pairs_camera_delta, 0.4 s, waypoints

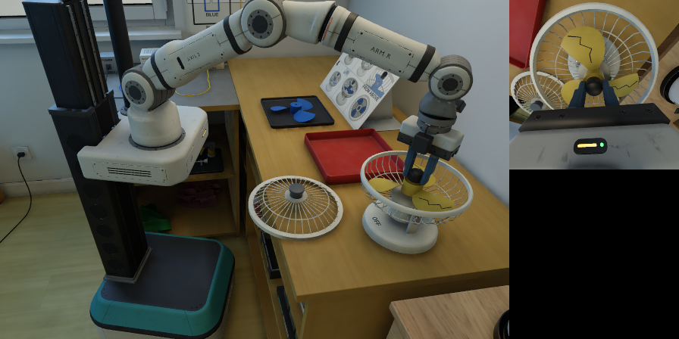R 359 11 796, -2 82 58, 70 43 -58, 30. Base. Camera 630, 2 -81 -58

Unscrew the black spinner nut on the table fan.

position x=+1 y=-1 z=+0 rotation rx=+1.3 ry=-42.9 rz=-30.3 grip=-3 | base forward=+0 left=+0 turn_left=+0.0
